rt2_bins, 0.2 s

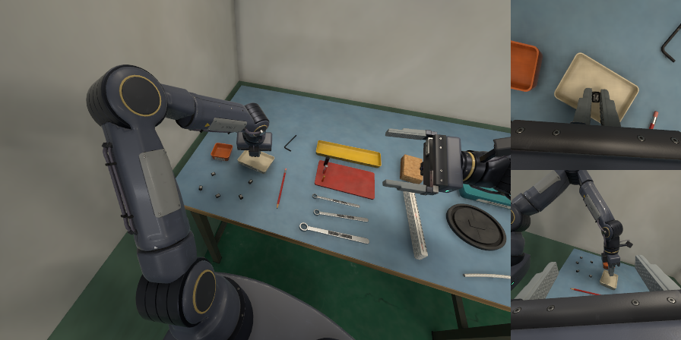R 468 -94 279, -18 98 -7, 91 19 38, 110. L 544 274 54, 32 13 -94, 38 -93 0, 11. Camera 42 33 637, 57 27 -77, 43 -90 0

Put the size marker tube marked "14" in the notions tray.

0 128 128 128 128 128 128 0 131 127 124 128 127 125 255
